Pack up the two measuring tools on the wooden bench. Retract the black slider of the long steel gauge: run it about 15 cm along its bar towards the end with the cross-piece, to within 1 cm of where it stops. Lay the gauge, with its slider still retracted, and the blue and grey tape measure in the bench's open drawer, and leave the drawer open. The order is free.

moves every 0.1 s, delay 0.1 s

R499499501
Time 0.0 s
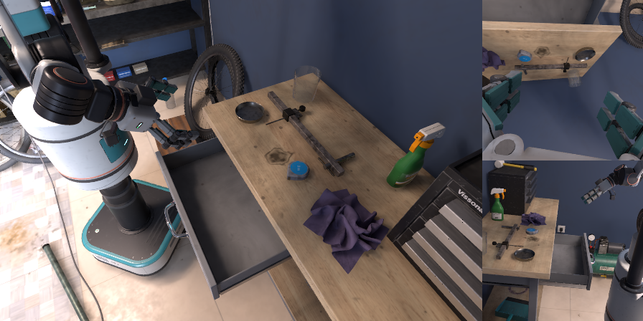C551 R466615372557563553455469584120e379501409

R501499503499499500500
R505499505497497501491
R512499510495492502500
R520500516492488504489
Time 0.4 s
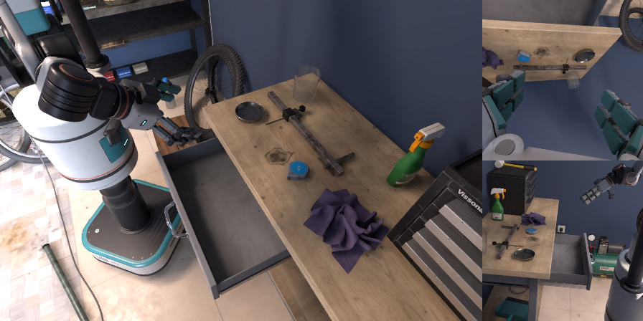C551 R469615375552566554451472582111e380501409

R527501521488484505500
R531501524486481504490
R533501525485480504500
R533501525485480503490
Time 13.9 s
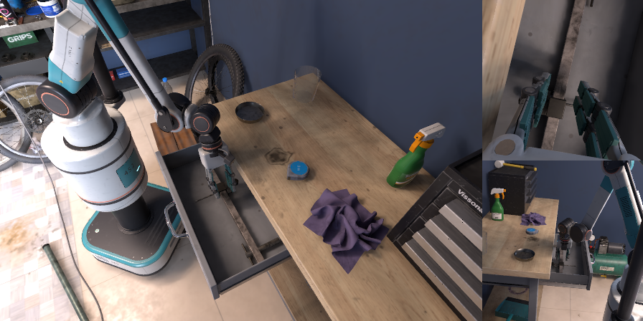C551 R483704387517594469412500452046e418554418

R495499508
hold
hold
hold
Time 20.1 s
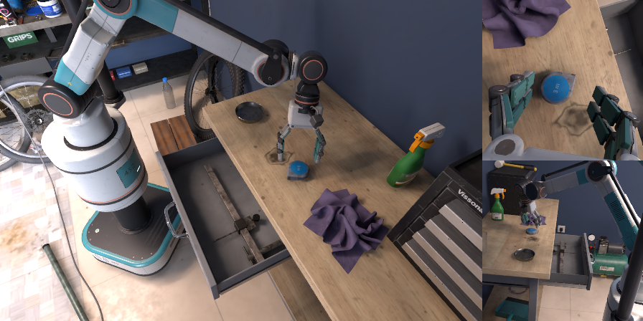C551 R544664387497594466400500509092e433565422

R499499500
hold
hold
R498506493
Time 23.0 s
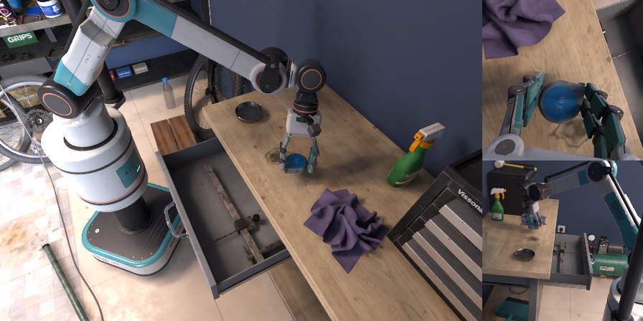C551 R541667381497594466400500508067e432564419

R461497487500490500500
R454497484500488500500
R450498483500487500500
R449498482500487501500
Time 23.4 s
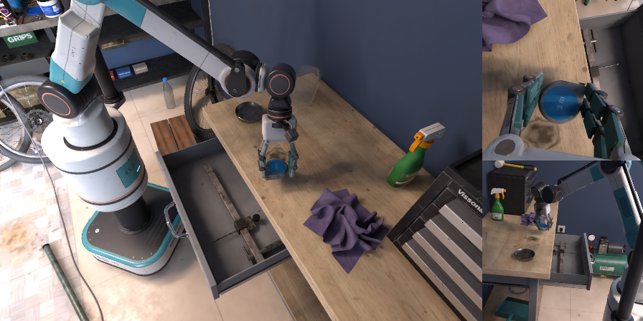C551 R521667373505594466401501489067e415552418

R449498482500487501500
R449498483500487500500
R449498483500487500500
R449500483500487501500
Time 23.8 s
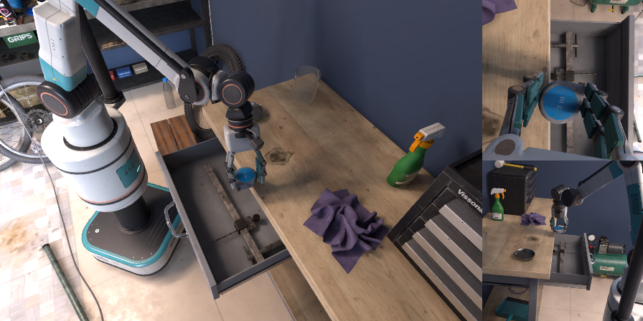C551 R499667365512594468405501469067e398544417

R453509484500488501500
R458521485499489500500
R470534489499493500500
R483544494500497501500
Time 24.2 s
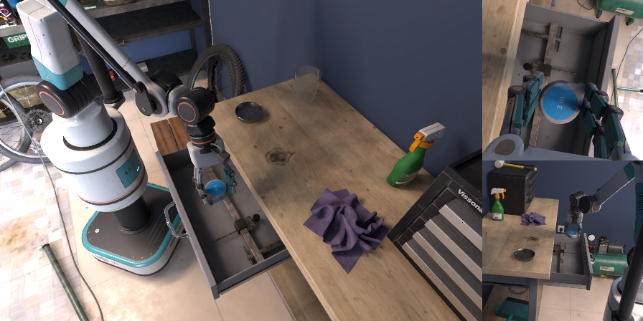C551 R481676358517594469411501454067e392543415

R491550496
R494551498
R494547499
R495543499
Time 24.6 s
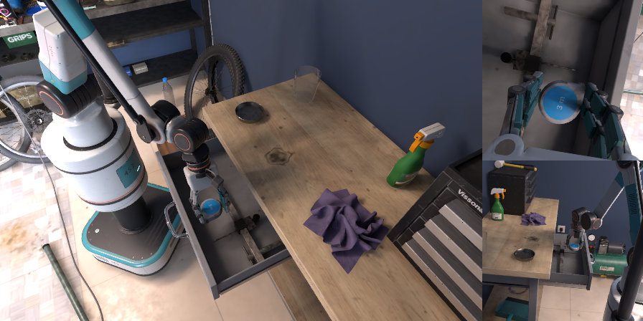C551 R478699357517594469412500453067e410552405

R497536499
R499529500
R499520501
R499514501
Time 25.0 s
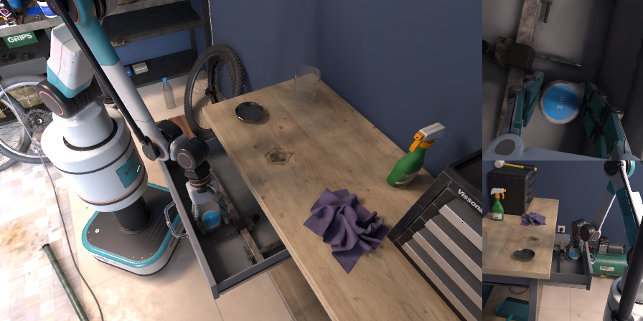C551 R478713356516594469412500453067e422561399

R499506500
hold
R499499500
hold
R500499500500500500510
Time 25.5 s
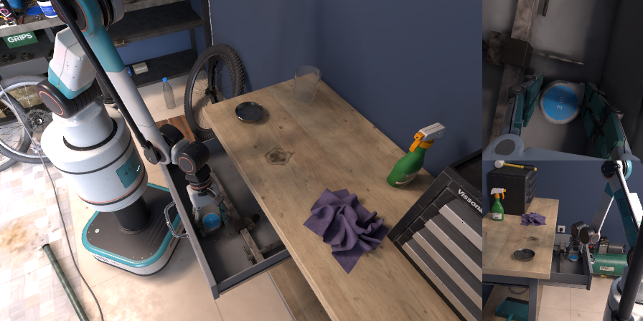C551 R478715356516594470412500453067e423563398

R500499500500500500509
hold
hold
R499497500
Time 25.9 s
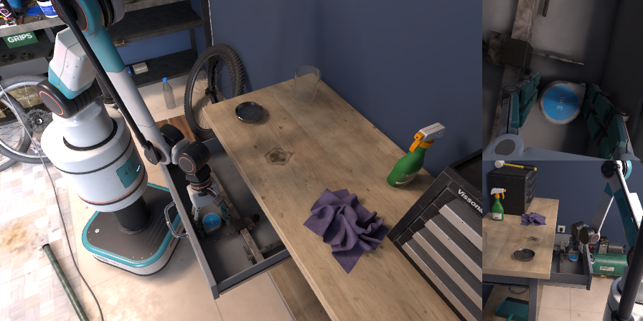C551 R478715356516594470412500453077e423563398

R499488500
R499477500
R500466500
R502459498
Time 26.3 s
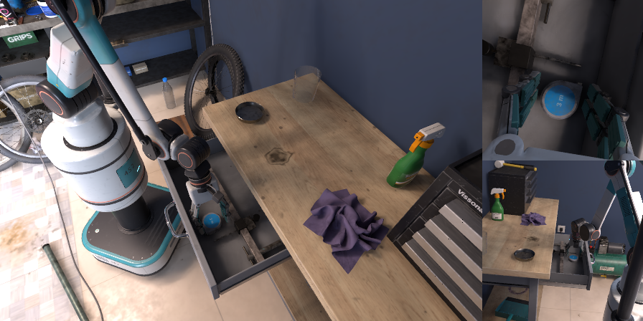C551 R478706356516594470412500453077e416556402

R505454496
R507452493
R508451492
R508451492500500499507
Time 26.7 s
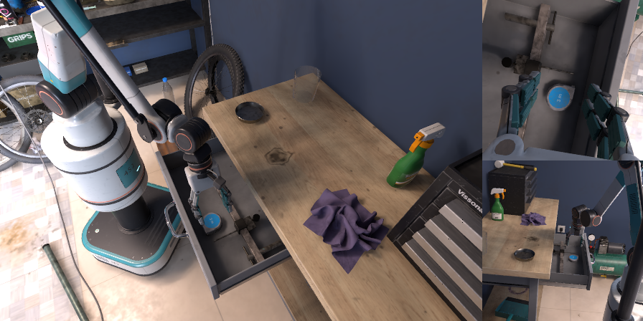C551 R481686354516594470412500453077e401547410

R509451490
R509452487499500499517
R508455485
R507460485499500500507
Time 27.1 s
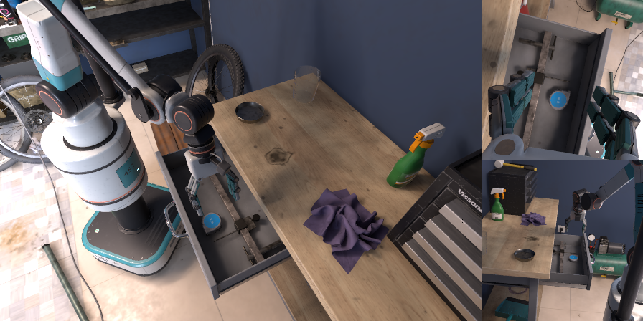C551 R485665349516594470412500453095e390542415

R506470488
R504480492
R502489496
R500495499500500499500
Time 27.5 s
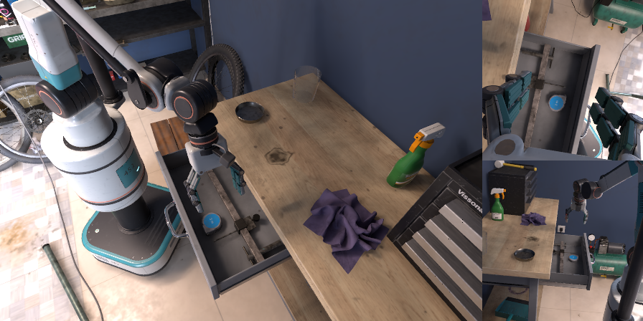C551 R487656345515594470412500453100e387541416

hold
hold
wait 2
R500499501
hold
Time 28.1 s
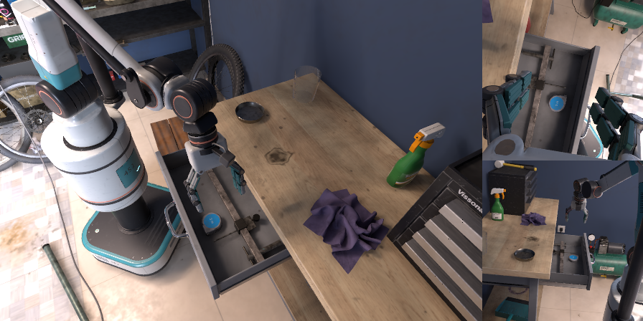C551 R487656345516594470412500453100e387541416

R499499501
R499499501
hold
hold
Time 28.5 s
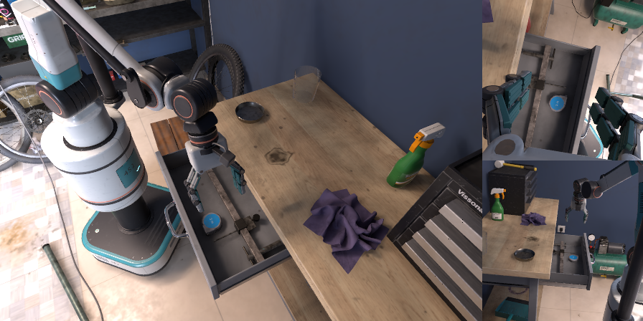C551 R487656345516594470412500453100e387541416

hold
R499499500
hold
hold
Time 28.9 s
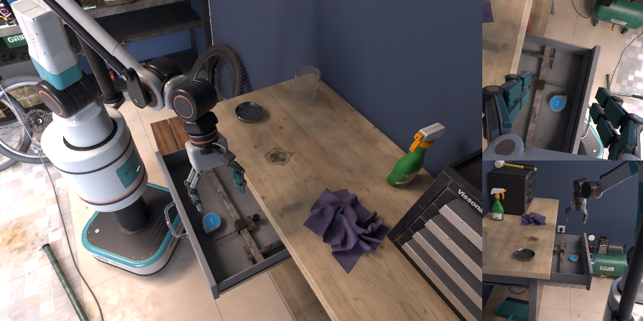C551 R487656345516594470412500453100e387541416

done
